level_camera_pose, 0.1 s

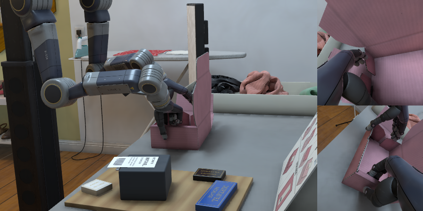R 7 419 1430, 5 100 3, 37 -4 93, 4, tips 16 36 122, 23 54 123, 6 56 122, -10 44 55, -22 42 51. L 61 396 1620, 8 99 -10, -99 6 -15, 96, tips 15 18 120, 21 -114 118, 4 -111 123, -12 -112 119, -28 -109 99. Base. Camera 1225, -1 22 98, 100 4 0
R502605608505600503537496593004t500500500i500500500m500500500r500500500l500500500 L515599655508599490401506485096t500500500i500500500m500500500r500500500l500500500 B500500500

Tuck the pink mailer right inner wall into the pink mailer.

R501609608501600504538496592000t502520492i498492496m500493497r500499502l500500501 L515600655505599490401504485096t499506496i500500499m500495497r500495497l500495496
